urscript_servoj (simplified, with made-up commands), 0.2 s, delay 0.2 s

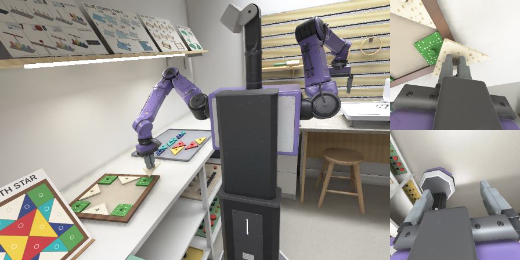R joints 162 -13 -27 98 45 -86 -4, 475 -346 323, 0 0 -100, 0 -100 0, 94. L joints 130 42 -98 137 101 -65 -96, -57 497 77, 1 0 -100, 90 -43 1, 13. Torso joints 709. Base. Camera -834 -142 564, 86 41 -32, 40 -91 -11
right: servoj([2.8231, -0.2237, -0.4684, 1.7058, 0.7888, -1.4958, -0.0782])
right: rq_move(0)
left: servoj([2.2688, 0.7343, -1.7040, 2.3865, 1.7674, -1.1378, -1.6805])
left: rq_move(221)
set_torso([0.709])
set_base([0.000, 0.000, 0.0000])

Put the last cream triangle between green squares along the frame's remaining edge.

right: servoj([2.8238, -0.2247, -0.4685, 1.7061, 0.7884, -1.4953, -0.0782])
left: servoj([2.3507, 1.1559, -1.9844, 2.1590, 1.8778, -1.3524, -1.8230])
left: rq_move(255)
set_base([0.000, 0.000, -0.0004])
